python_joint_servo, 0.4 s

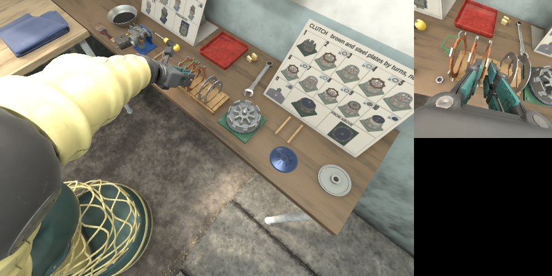R joints 143 15 37 115 72 37 101, 794 -14 113, 70 6 -71, 8 -100 0, 14. Torso joints 430. Base. Camera 507 -465 691, 27 33 -91, 74 -67 -2
arm.servo_j([2.501, 0.258, 0.643, 2.000, 1.255, 0.649, 1.766])
arm.gripper.move(0.014)
torso.move(0.430)
base.move(0.000, 0.000, 0.000)

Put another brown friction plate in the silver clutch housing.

arm.gripper.move(0.000)
